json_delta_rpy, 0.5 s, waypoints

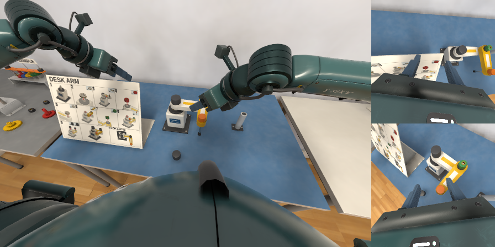R 422 11 271, 42 51 -75, 78 -63 1, 64. L 477 306 311, 61 -15 -78, -24 -97 -1, 61. Base. Head 9 49. Camera 106 12 530, 64 10 -76, 16 -99 0

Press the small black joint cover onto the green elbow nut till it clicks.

{"right": {"position": {"x": -75.7, "y": 44.4, "z": -70.1}, "rotation": {"roll": -0.2, "pitch": 0.5, "yaw": 10.1}}, "left": {"position": {"x": -40.9, "y": 91.2, "z": 4.0}, "rotation": {"roll": -0.1, "pitch": 1.0, "yaw": -1.6}}, "base": {"forward": 0.0, "left": 0.1, "turn_left": 0.0}}
